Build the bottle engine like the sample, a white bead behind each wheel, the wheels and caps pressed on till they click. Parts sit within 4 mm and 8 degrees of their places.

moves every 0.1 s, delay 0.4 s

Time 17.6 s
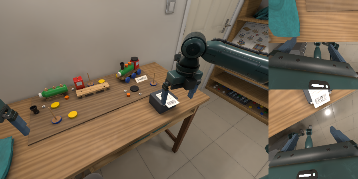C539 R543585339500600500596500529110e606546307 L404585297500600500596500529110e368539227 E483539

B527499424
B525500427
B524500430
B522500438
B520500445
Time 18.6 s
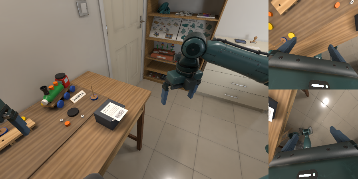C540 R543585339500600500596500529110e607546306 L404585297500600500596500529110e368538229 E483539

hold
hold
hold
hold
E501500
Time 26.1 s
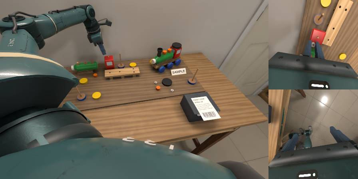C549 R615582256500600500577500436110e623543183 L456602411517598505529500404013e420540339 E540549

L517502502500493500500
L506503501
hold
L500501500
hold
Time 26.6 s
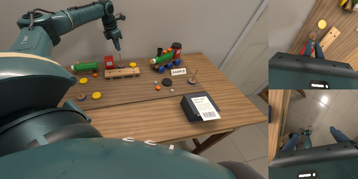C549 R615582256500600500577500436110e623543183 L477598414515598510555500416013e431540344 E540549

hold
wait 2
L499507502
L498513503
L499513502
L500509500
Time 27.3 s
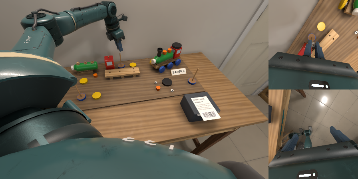C549 R615582256500600500577500436110e623542183 L478599414515598510557500418013e432540344 E540549

L500507500
L500506500
L500504500
hold
hold
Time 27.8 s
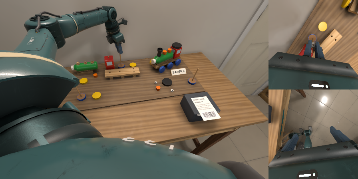C549 R615582256500600500577500436110e623542183 L478604415515598510557500418013e433542345 E540549

L500508500
L500517500
L501525500
L501529500e505507500
L500529500
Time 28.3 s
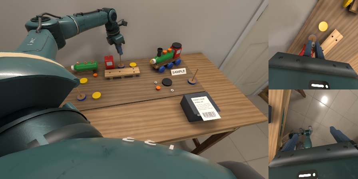C549 R615582256500600500577500436110e623543183 L478606415515598510557500418013e433543345 E540549

L499527500
L500522500
L500515500
L500507501
hold
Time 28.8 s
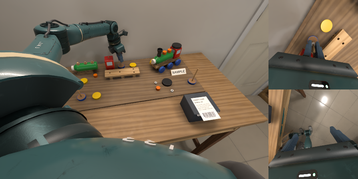C549 R615582256500600500577500436110e623543183 L478620415515598510557500418013e436547345 E540549

hold
hold
L500500499500500500510
L500500500500500500508
L500500500
hold
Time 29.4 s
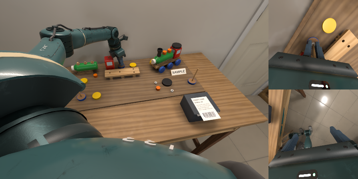C549 R615582256500600500577500436110e623543183 L478626415515598510557500418013e438550345 E540549

L500498500
L500494500
L500493500
hold
hold
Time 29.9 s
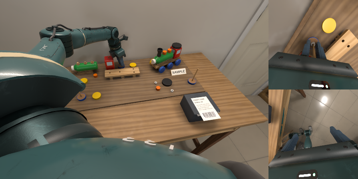C549 R615582256500600500577500436110e623543183 L478626415515598510557500418021e438550345 E540549

hold
L500500500500500500479
hold
hold
hold
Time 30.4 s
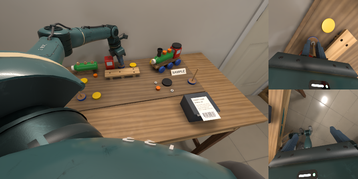C549 R615582256500600500577500436110e623543183 L478624415515598510557500418021e437549345 E540549

hold
hold
L500495500
L500488500
L502478497
L506468492
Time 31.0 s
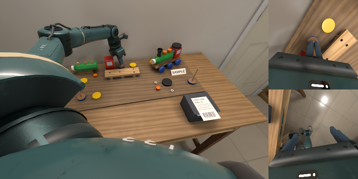C549 R615582256500600500577500436110e623543183 L478624415515598510557500418005e437549345 E540549

L514470483500499500500
L523483472499498500500e488490496
L529495465499498500500e491493497
L532501462e493497497
L532505461500498500500e499500500
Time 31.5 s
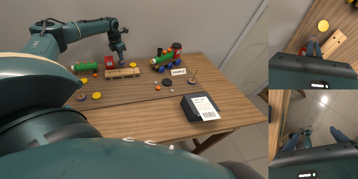C549 R615582256500600500577500436110e623543183 L480613413515598511557500418005e434546344 E540549

L532505461
L532505462499498500500
L532505462499498500500
L532504462
L532505461500499499500
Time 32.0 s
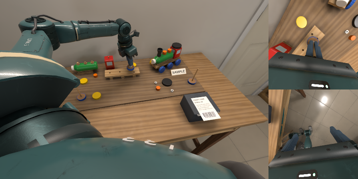C549 R615582256500600500577500436110e623543183 L496612393514598511560501420005e429543343 E540549

L531505463500498499500e518501506
L532505462499498500500
L531505463499498500500
L529507464499498500500
L523511473
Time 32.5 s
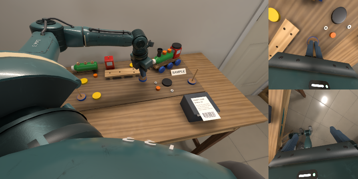C549 R615582256500600500577500436110e623543183 L513614373514598512563500422005e434545345 E540549

L512516486
L504515495
L501507499
hold
hold
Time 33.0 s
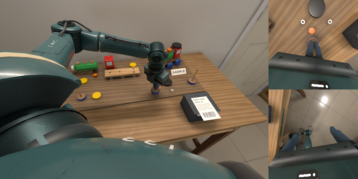C549 R615582256500600500577500436110e623542183 L528618355513598511565500424005e446547348 E540549

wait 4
L500501500
L500503500
L500505500
L500506500
L500505500
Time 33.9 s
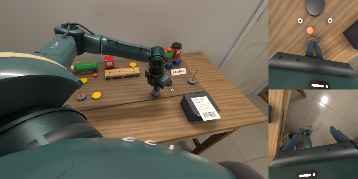C549 R615582256500600500577500436110e623543183 L528621355514598511565500424005e448549348 E540549

L500505500
L500504500
L500500500
hold
hold
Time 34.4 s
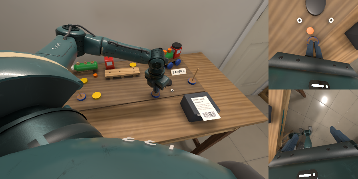C549 R615582256500600500577500436110e623543183 L528624355514598511565500424005e448550348 E540549

hold
hold
hold
L499500500500500500521
hold
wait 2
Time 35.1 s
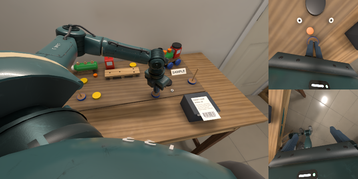C549 R615582256500600500577500436110e623543183 L528624355514598511565500424005e448550348 E540549

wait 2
L500499500
L500492500
L500482500
L500469500
L499458500
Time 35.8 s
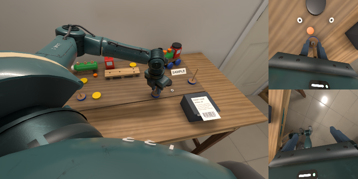C549 R615582256500600500577500436110e623543183 L528624355514598511565500424026e448550347 E540549

L493455503
L485458507500498500500
L473473513500493500500
L462488519500488500500e467492491
L457497522500487500500e463494488
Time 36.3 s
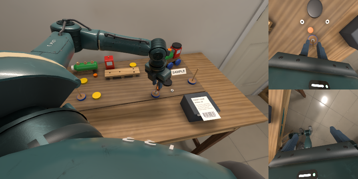C549 R615582256500600500577500436110e623543183 L528611355514598511565500424026e446546348 E540549

L454498524500487500500e464496486
L454499523500488500500e465498484
L454498523501488500500e468498483
L454498524501488501500e471497483
L453499524500488501500
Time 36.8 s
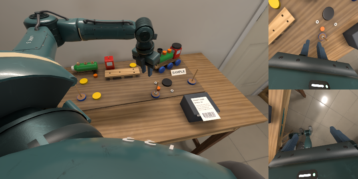C549 R615582256500600500577500436110e623543183 L512599363512598514575500434026e431540344 E540549

L454499524500488500500
L454498523500488500500
L453498524500488500500
L453498524500488500500
L454498523501488500500
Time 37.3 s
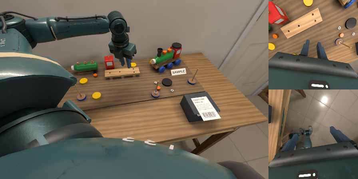C549 R615582256500600500577500436110e623543183 L487597376508598517588500453026e414539335 E540549

L453498523501488500500
L454498524500488500500
L454498524500488500500
L454499523500488500500
L453498523501488500500
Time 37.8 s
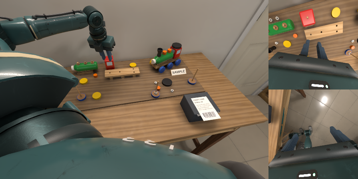C549 R615582256500600500577500436110e623543183 L461596388505598518597500475026e404538326 E540549

L454498523501488501500
L454498523500488501500
L455499523500488500500
L458499521501489500500
L471502515501492500500
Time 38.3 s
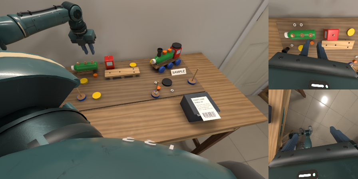C549 R615582256500600500577500436110e623543183 L436595401501598519600499497026e402537323 E540549

L483506509
L494505504500498501500
L498502501
hold
hold
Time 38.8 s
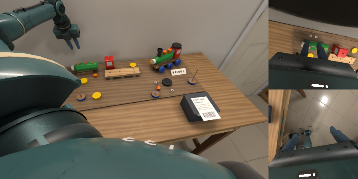C549 R615582256500600500577500436110e623543183 L413595412497598520598499517026e405538327 E540549

hold
L499510499
L499522499
L499531499
L500536500
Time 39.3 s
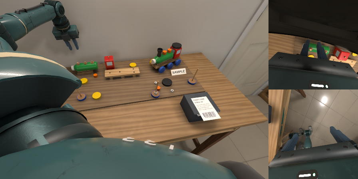C549 R615582256500600500577500436110e623543183 L412596413496598519598500519026e406538328 E540549

L500538500
L501539500
L501537501
L501535501
L500527500
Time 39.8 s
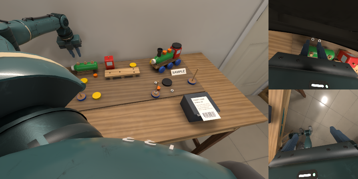C549 R615582256500600500577500436110e623543183 L411611413496598519598500519026e407540329 E540549

L500518500
L500508500
L500502500
hold
hold
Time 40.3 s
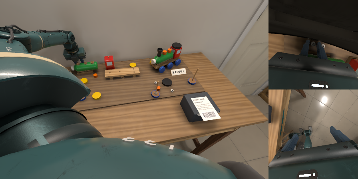C549 R615582256500600500577500436110e623543183 L411628413496598519598500519026e412545332 E540549

L500500500500501500474
hold
hold
hold
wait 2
L500495500
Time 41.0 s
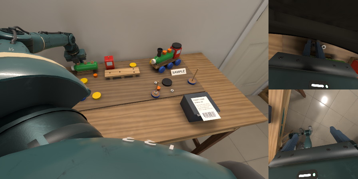C549 R615582256500600500577500436110e623543183 L411630413496598520598500518014e413546333 E540549

L500486500
L500474499
L500462497
L503457489
L506460477
L509468465500502500500
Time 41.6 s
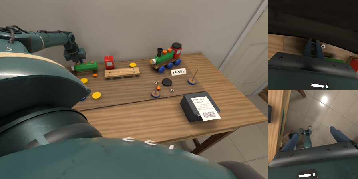C549 R615582256500600500577500436110e623543183 L411627413496598520598500518013e412545332 E540549

L512479456e471484465
L514487451499502499500e474488463
L514490449499503499500
L514490450
L514490450499502500500
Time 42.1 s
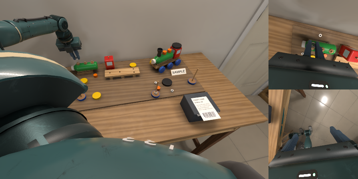C549 R615582256500600500577500436110e623543183 L414607404496598520599501517013e400536321 E540549

L514490449499502500500
L514490450499503500500
L514490451e491492466
L514491452499502499500e493494466
L511499462499502499500
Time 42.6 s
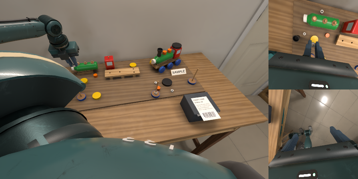C549 R615582256500600500577500436110e623543183 L421600377497598520599500513013e388529301 E540549

L506511478
L503515491
hold
hold
L500500500
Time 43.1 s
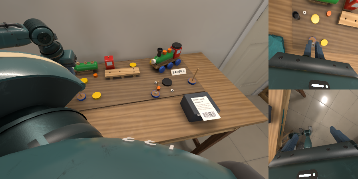C549 R615582256500600500577500436110e623543183 L428595352498598520600500509013e384524284 E540549

hold
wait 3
L502506500
L503511500
L502511500
L500508500
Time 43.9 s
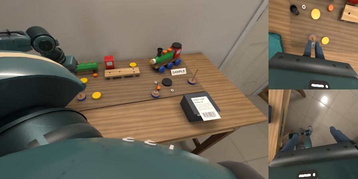C549 R615582256500600500577500436110e623542183 L429599350498598520600500509013e384524283 E540549

L500507500
L500507501
hold
L500501500
hold
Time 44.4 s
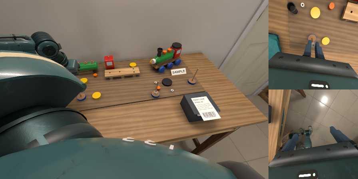C549 R615582256500600500577500436110e623543183 L430603350498598520600500509013e384524285 E540549

hold
L500508500
L500517500
L500525500e501506510
L500529500e501508511
L500529501
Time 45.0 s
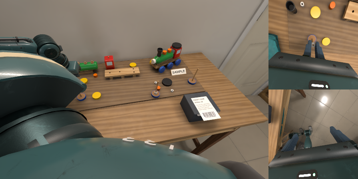C549 R615582256500600500577500436110e623542183 L430605350498598520600500509013e384524286 E540549

L500528500
L501522500
L500515500
L500507500
hold
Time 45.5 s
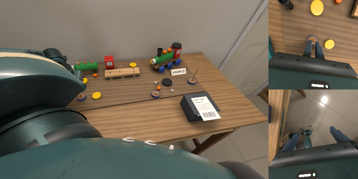C549 R615582256500600500577500436110e623543183 L430618350498598520600500509013e385527292 E540549

hold
L500499500500500500510
L500500500500500500508
hold
L500500500
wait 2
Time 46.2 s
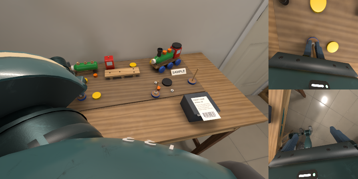C549 R615582256500600500577500436110e623543183 L430625350498598520600500509013e387528296 E540549

L500499500
L500496500
L500493500
L500494500
hold
hold
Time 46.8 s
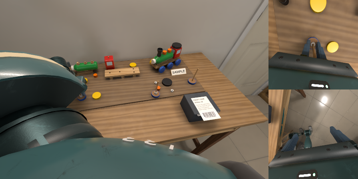C549 R615582256500600500577500436110e623543183 L430625350498598520600500509021e386528296 E540549

hold
L500500500500500500479
hold
hold
hold
hold
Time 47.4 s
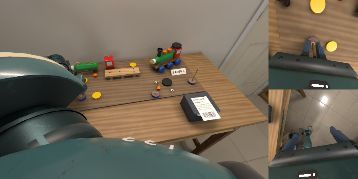C549 R615582256500600500577500436110e623543183 L430623350498598520600500509021e386528295 E540549

hold
L500496500
L501488499
L510484499
L526486499500499500500
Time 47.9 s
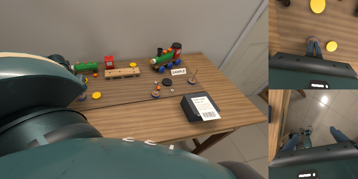C549 R615582256500600500577500436110e623543183 L430623350498598520600500509005e386528295 E540549

L539491499500498500500
L547496499500498500500
L550499499500498500500
L550499499500498500500
L549499499500498500500
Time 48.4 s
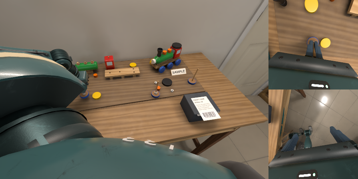C549 R615582256500600500577500436110e623543183 L437617350498598520599500510005e386527296 E540549

L550499498500498499500
L550499498500498499500
L550499498500498500500
L549500499500498500500e541513536
L547501499500498500500e544509532
